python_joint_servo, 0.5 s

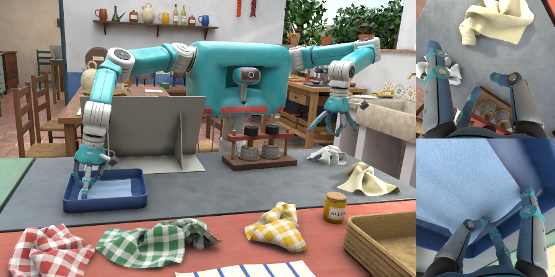R joints 63 72 -90 52 -81 64 -92, 469 -654 32, -3 -18 -98, -8 -98 18, 0, tips 0 -3 124, 78 0 121, 0 9 124, -75 0 122. L joints 93 51 -90 96 -81 76 58, 478 181 161, 0 1 -100, 100 -8 0, 26, tips 0 20 123, 90 0 114, 0 -20 123, -96 0 108. Torso joints 474. Base. Camera 1489 -644 452, -91 32 -26, 32 95 4
right.servo_j([1.092, 1.258, -1.572, 0.904, -1.409, 1.114, -1.610])
right.gripper.move(0.000)
right.move_thumb(0.000, -0.003, 0.124)
right.move_index(0.078, 0.000, 0.121)
right.move_middle(0.000, 0.009, 0.124)
right.move_ring(-0.075, 0.000, 0.122)
left.servo_j([1.619, 0.882, -1.574, 1.682, -1.412, 1.323, 1.010])
left.gripper.move(0.026)
left.move_thumb(0.000, 0.020, 0.123)
left.move_index(0.090, 0.000, 0.114)
left.move_middle(0.000, -0.020, 0.123)
left.move_ring(-0.096, 0.000, 0.108)
torso.move(0.474)
base.move(0.000, 0.000, 0.000)

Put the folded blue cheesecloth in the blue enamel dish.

right.servo_j([1.080, 1.241, -1.573, 0.873, -1.413, 1.101, -1.622])
right.move_thumb(0.000, 0.026, 0.097)
right.move_middle(0.000, -0.033, 0.083)
left.move_index(0.094, 0.000, 0.110)
